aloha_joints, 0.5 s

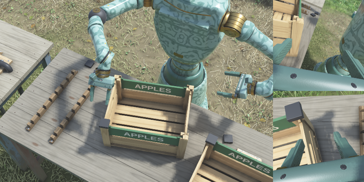R joints 102 31 -87 76 -131 74 15, 711 -163 232, 60 15 -79, 25 -97 0, 64. L joints -13 63 32 115 -73 101 -97, 343 311 230, 4 -95 -31, -99 -8 11, 110. Torso joints 280. Base. Camera 1374 426 1553, -49 -29 -82, -48 88 -2
[-0.235, 1.091, 0.554, 2.004, -1.271, 1.769, -1.691, 1.00, 1.786, 0.540, -1.516, 1.328, -2.281, 1.292, 0.254, 0.58, 0.280, 0.000, 0.000, 0.000]

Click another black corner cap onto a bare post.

[-0.235, 1.092, 0.554, 2.004, -1.272, 1.769, -1.691, 1.00, 1.730, 0.906, -1.546, 1.787, -2.382, 1.334, 0.425, 0.62, 0.280, 0.000, 0.000, 0.000]
